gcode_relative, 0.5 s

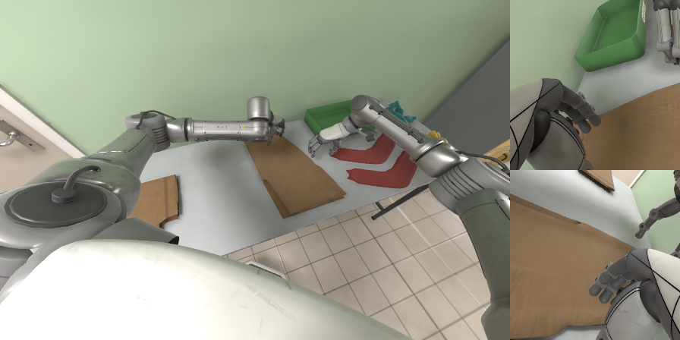R 694 -83 883, 2 -3 -100, -33 94 -3, 63, tips 12 11 134, 25 91 135, 7 90 135, -11 91 131. L 688 137 907, 1 0 -100, -96 28 -1, 63, tips 12 -12 134, 25 -91 135, 7 -91 135, -12 -91 131. Base. Head 20 54. Camera 126 26 1456, 54 20 -82, 35 -94 0

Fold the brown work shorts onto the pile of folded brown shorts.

T1 G91 G1 X-2.5 Y-6.4 Z1.0 A1.5 B1.4 C-18.8 S63.3
T2 G91 G1 X-35.7 Y2.6 Z-4.7 A-0.1 B0.1 C9.7 S63.1
